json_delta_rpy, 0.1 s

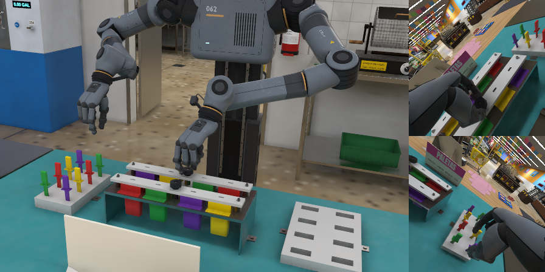R 432 -343 183, 0 0 -100, 98 -17 0, 16, tips 17 24 124, 26 70 125, 6 43 74, -13 40 66. L 553 -11 148, 0 1 -100, -91 40 0, 13, tips 18 -26 123, 25 -67 125, 6 -45 64, -14 -42 56. Base. Camera 1538 261 622, -91 -22 -35, -25 97 4

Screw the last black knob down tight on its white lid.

{"right": {"position": {"x": 21.7, "y": 0.3, "z": -4.6}, "rotation": {"roll": 0.0, "pitch": 0.1, "yaw": -3.3}, "grip": 0.10, "thumb": {"thumb_x": -1.0, "thumb_y": -6.6, "thumb_z": 2.0}, "index": {"index_x": 0.8, "index_y": 6.2, "index_z": 2.0}, "middle": {"middle_x": 0.0, "middle_y": 0.0, "middle_z": 3.0}, "ring": {"ring_x": 0.0, "ring_y": 0.0, "ring_z": 3.0}}, "left": {"position": {"x": -0.4, "y": 0.0, "z": 6.5}, "grip": 0.16, "thumb": {"thumb_x": -0.5, "thumb_y": 2.4, "thumb_z": 0.1}, "index": {"index_x": 0.2, "index_y": -1.7, "index_z": 0.2}}}
